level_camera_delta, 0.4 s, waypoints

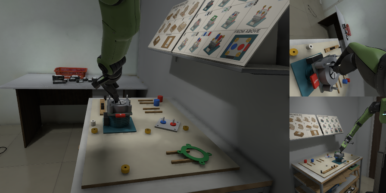R -104 231 695, 36 85 39, -65 -7 76, 0, tips 17 38 124, 17 52 126, 7 44 65, -10 42 57. Base. Camera 1193, 2 30 95, 100 -7 0

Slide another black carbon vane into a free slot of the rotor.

R501505502501500499500t502508497i501491497m500500500r500500500 B500500500
